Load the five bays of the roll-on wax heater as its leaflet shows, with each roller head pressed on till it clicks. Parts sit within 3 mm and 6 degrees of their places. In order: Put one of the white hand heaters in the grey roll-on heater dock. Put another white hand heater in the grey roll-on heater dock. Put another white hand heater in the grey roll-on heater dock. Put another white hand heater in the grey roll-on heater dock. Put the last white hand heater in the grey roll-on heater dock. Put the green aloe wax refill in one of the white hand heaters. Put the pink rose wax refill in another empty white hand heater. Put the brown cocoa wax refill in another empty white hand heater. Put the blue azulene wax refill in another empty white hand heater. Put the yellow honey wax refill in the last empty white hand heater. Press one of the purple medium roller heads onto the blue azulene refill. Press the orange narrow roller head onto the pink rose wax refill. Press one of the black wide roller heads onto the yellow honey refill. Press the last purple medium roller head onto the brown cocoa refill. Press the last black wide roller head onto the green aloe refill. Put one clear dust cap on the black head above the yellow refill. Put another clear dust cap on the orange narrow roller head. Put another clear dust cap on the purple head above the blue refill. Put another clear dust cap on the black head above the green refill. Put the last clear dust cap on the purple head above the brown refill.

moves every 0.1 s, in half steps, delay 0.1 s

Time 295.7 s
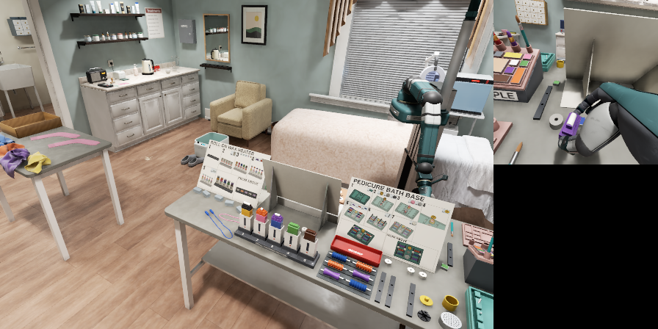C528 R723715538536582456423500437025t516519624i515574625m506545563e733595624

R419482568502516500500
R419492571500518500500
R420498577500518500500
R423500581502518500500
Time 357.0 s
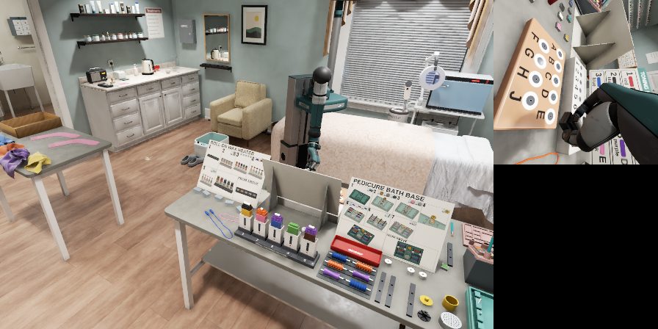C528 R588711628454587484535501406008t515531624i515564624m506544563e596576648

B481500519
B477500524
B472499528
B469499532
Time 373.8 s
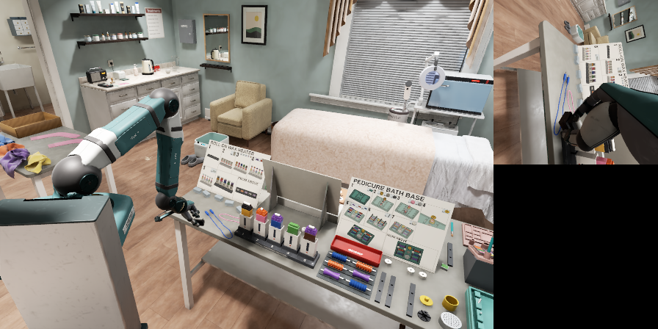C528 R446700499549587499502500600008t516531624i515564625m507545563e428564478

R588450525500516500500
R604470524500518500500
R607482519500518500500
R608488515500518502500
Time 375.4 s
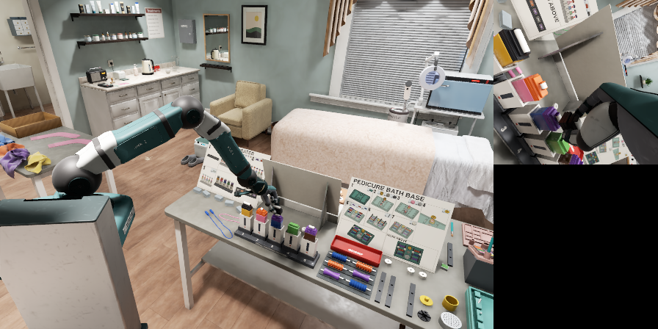C528 R533688498540589478547500588008t515531624i515564625m507545563e454571455

R587524464500512500500
R559532475502508498500
R526532489
R506522497
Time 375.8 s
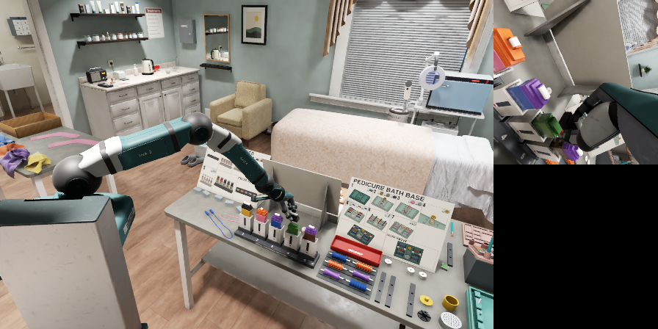C528 R546694493539589476553500585008t515531624i515564625m507545563e459582452

hold
R500500498500500500500
hold
R500500500
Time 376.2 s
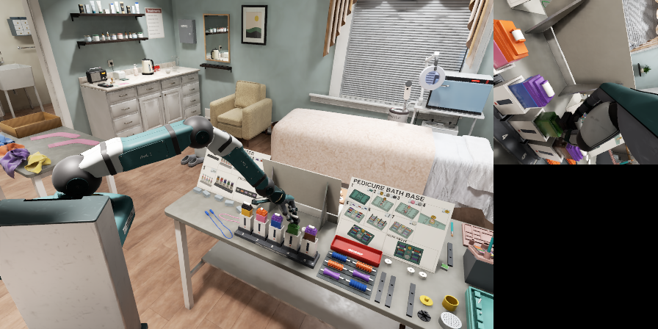C528 R546695493539589476553500585008t515531624i515564625m507545563e459583452

R498502502
R501508504498498500500
R503514506498496500500
R501520506
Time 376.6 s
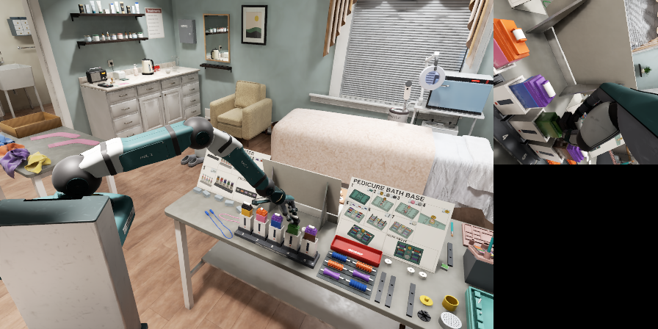C528 R546696494539589476552501586008t515531624i515564625m507545563e459584452

R500522502
R500520500
R500516500500500500500
R498514500
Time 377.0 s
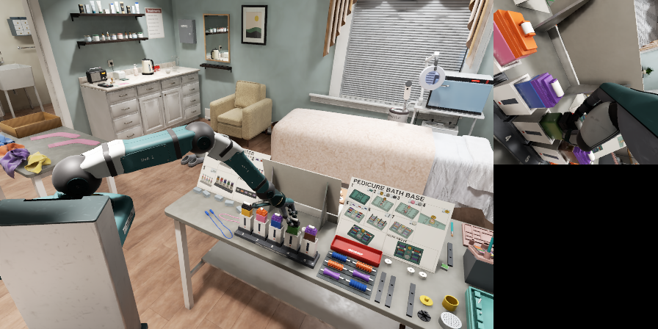C528 R547700494540589476551500586008t515531624i515564625m507545563e460588452

R498518500
R500518500
R500518500
hold
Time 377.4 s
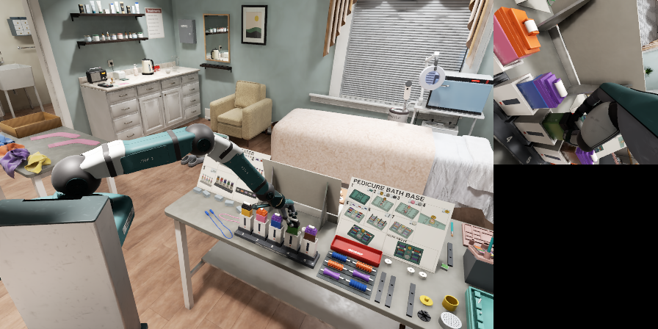C528 R547701494540589476551500586008t514531624i515564625m507545563e460589453

hold
R498504498
R498498498
hold
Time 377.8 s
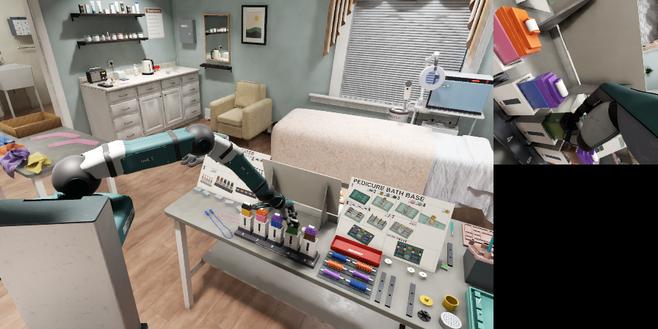C528 R546701494540589476551500586008t514531624i515564625m507545563e460589453

hold
hold
R500500500
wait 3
Rt502512497i502489497
Rt499500500i500499500
Rt500498500i500502500
Rt500496500i500504500
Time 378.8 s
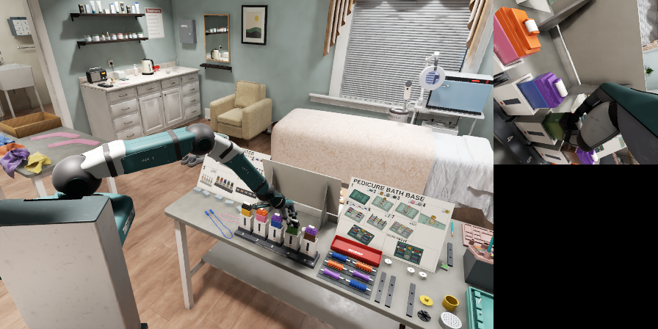C528 R546701494539589476551501586010t514530624i515565625m507545563e460589453

Rt501492500i500507500m500500502
Rt501491500i500508500m500499507
Rt501494500i500504500m500498507
Rt500498500m500499507
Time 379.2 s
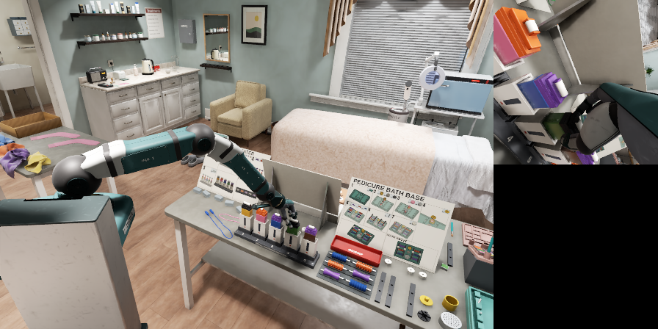C528 R546701494539589476551501586022t515522624i515573625m507544567e460589453

Rm500500505
R500500502
hold
hold
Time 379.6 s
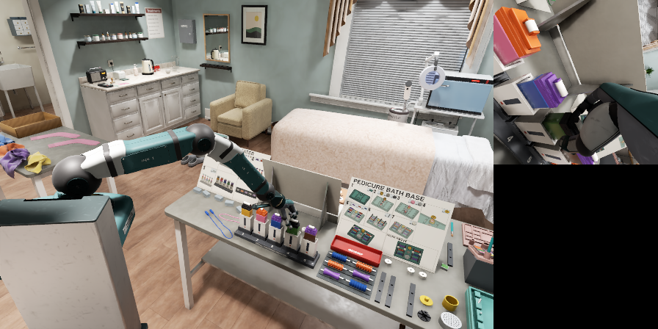C528 R546701494539589476551501586023t515521624i515573625m507544573e460589453

hold
R500484500m500500501
R500468500
R500460500
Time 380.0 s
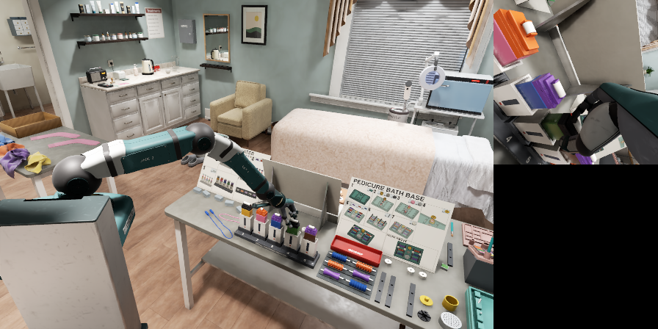C528 R546698495539589476551501586023t515521624i515573625m507544574e459586452

R500464498
R500476498
hold
hold
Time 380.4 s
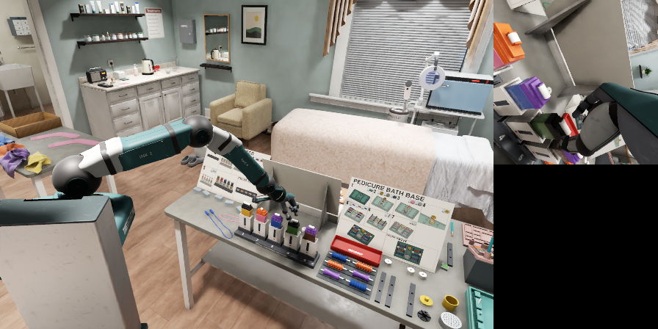C528 R546693494539589476551501586023t515521624i515573625m507544574e459582452

hold
Rt500499501i500502501
Rt500492501i501510502m499500510
Rt500481502i502517502m498514535
Rt501473500i502526499m497536547
Rt501476497i502522497m498558537
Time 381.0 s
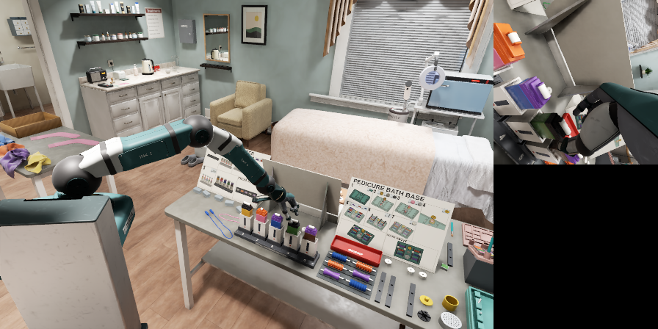C528 R546693494539589476551501586045t515507626i516587627m505548599e459582452

Ri504514497m500543516
Rt500494498m501526501
Ri503503499m500512499
Rm500508500
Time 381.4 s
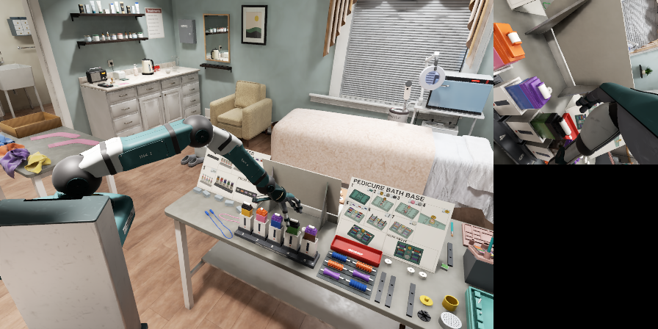C528 R546693494539589476551501586096t515489623i520605625m504601625e459582452

Rt500505501i500497501m500495500
R498496500502502502500t500517501i500489500m500488500
R494492499503506504500t500516501m500488500
R489484498506510509500t500513500i500491499m500488500
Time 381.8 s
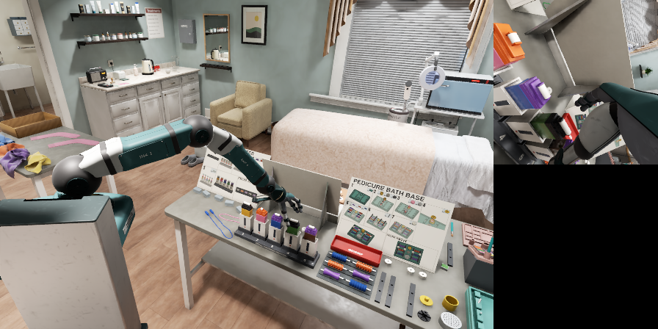C528 R546693494539589476552500585082t515499624i521595626m504596625e459581452

R485478497508514511500t500513500i500490500m500488500
R489476498510514510500t500507500i500487500m500488500
R491484497506510509500t500506500i500489500m500495500
R496492499503506506500t500504500i500495500m500495500
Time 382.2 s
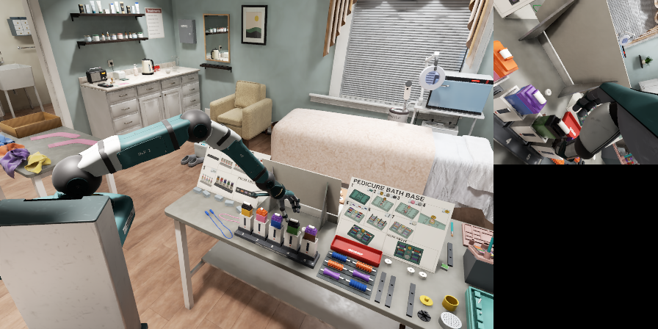C528 R543689494530593478560500580055t515512624i521582625m504582625e457577451

Rt500499500i501500500m500499500
Rt500504500i500497500m500497500
Rt500501500i500498500
Rt500506500i500496500m500498500
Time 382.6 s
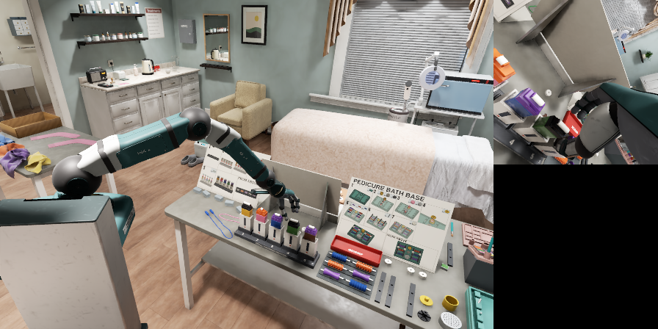C528 R543688494528593478561500579049t515515624i521578625m504579625e457576451

Rt500501500i500501500 B504500507
Ri500501500 B513500520
R499500504 B525501537
R497500509t500499500 B535502551
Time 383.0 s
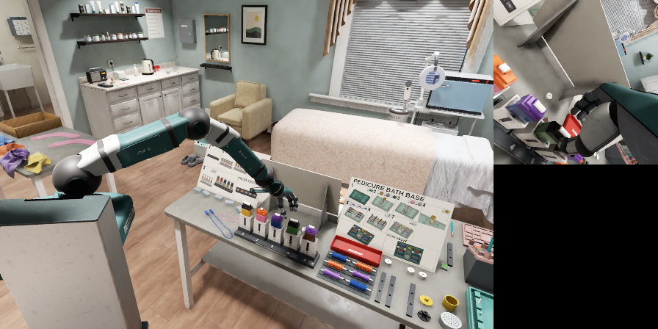C528 R539688502529594480558500582046t515517624i521578625m504578625e454576460

R497500507 B542502561
R498500500 B547503567
B549503571
B547503570
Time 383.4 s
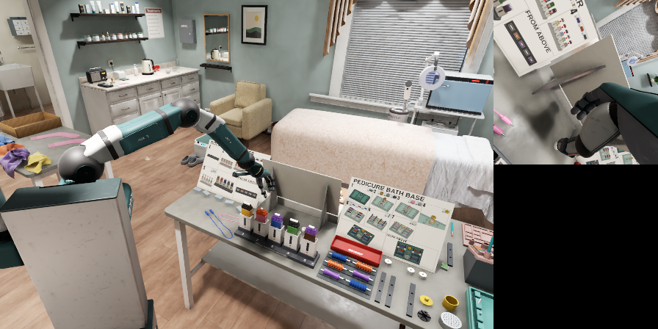C528 R514688547532594485542500591047t515516624i521578625m504578625e437576490

R498500500 B543502563
B536502553
B526501539
R502498498 B515501523
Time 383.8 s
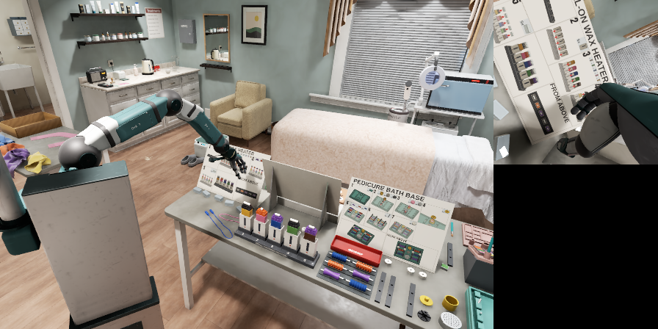C528 R483689584534593491525500597047t515516624i521578625m504578625e420576512

R503498495
R505498495
hold
hold
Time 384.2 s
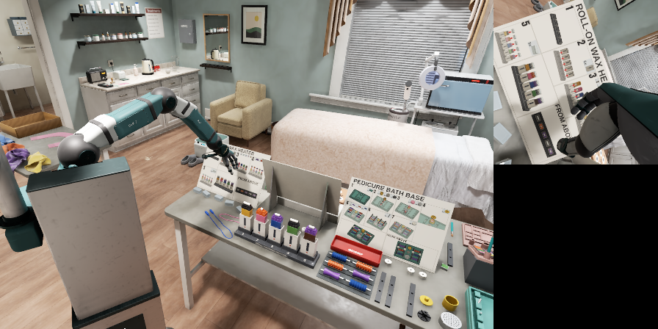C528 R479688587534593492524500597047t515516624i521578625m504578625e418576514

hold
hold
hold
R497516496
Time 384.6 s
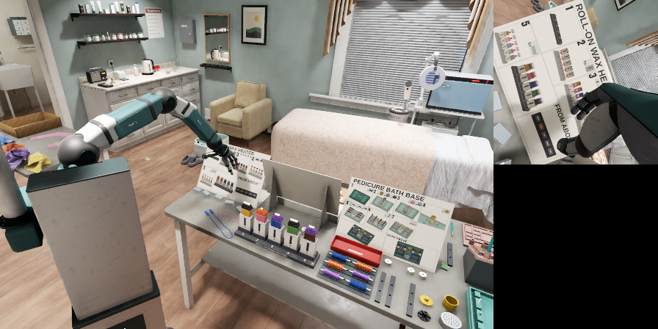C528 R479688588535593492523500597047t515516624i521578625m504578625e418576514

R493536495
R488566492
R486588490
R481606487
